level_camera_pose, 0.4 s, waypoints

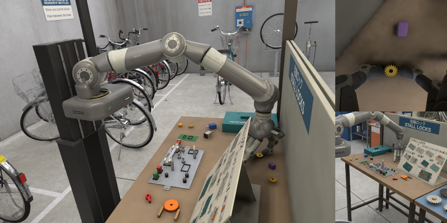R 326 594 866, -4 100 -2, -92 -4 -40, 31, tips 0 -28 158, 30 125 157, 0 26 160, -30 123 159. Base. Camera 599, -4 38 93, 99 10 0
R581649467496600498408496460031t500500500i500500500m500500500r500500500 B500500500

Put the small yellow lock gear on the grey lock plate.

R581649467496600498408496460021t500502499i500499501m500495499r500501498
